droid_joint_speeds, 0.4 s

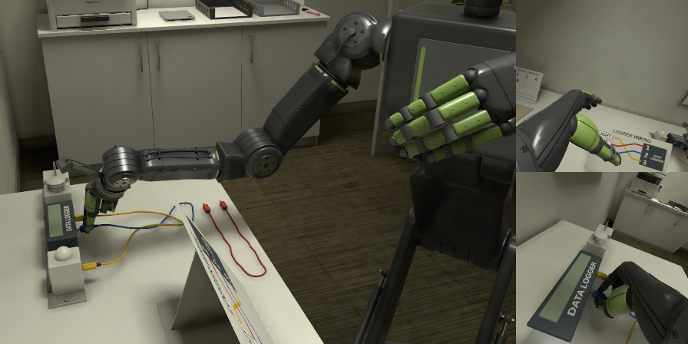R joints 29 27 20 62 -27 -87 104, 445 -645 52, 27 -20 -94, -62 -78 -1, 0, tips 14 36 124, 16 58 126, 7 45 63, -10 43 56, -22 42 51. L joints 64 22 -15 104 62 -89 56, 527 73 493, 4 -76 -65, -98 9 -17, 96, tips 15 12 123, 21 -106 124, 4 -106 125, -13 -107 122, -28 -104 102. Torso joints 445. Base. Camera 1119 250 719, -74 -49 -45, -56 83 2

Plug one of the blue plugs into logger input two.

[0.00, 0.00, 0.00, -0.02, 0.00, 0.03, 0.01, 0.99, 0.000, 0.000, 0.000, 0.000, 0.000, 0.000, 0.000, 0.000, 0.000, 0.000, 0.000, 0.000, 0.000, 0.000, 0.000, 0.00, 0.00, 0.00, 0.00, 0.00, 0.00, 0.00, 0.00, 0.000, 0.000, 0.000, 0.000, 0.000, 0.000, 0.000, 0.000, 0.000, 0.000, 0.000, 0.000, 0.000, 0.000, 0.000, 0.000, 0.000, 0.000, 0.000]
